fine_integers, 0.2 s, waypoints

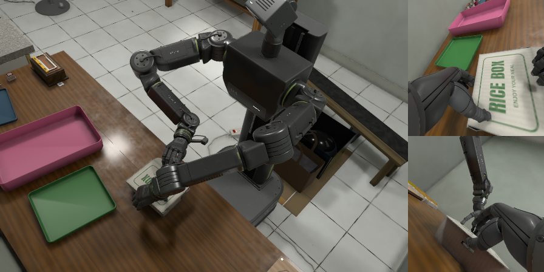R 511 35 69, 71 43 -56, 48 29 83, 27, tips 13 19 104, 18 58 105, 3 58 105, -11 59 102, -23 60 92. L 628 69 60, -27 3 -96, -66 72 21, 66, tips 12 0 105, 17 -79 105, 3 -78 105, -11 -79 102, -23 -79 90. Base. Camera 927 499 994, -49 -42 -76, -72 69 9
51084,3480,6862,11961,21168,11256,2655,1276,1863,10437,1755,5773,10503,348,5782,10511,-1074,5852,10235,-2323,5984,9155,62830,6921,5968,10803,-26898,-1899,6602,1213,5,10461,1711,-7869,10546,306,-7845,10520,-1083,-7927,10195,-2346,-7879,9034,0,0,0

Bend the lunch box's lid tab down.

50490,3459,6221,11974,21185,11255,2392,1177,2232,10394,1731,5769,10537,345,5821,10507,-1077,5846,10238,-2317,5969,9154,62843,6895,5559,10763,-26925,-1892,5201,1147,-727,10532,1700,-7850,10551,310,-7888,10519,-1076,-7861,10266,-2347,-7944,9030,12,24,-10
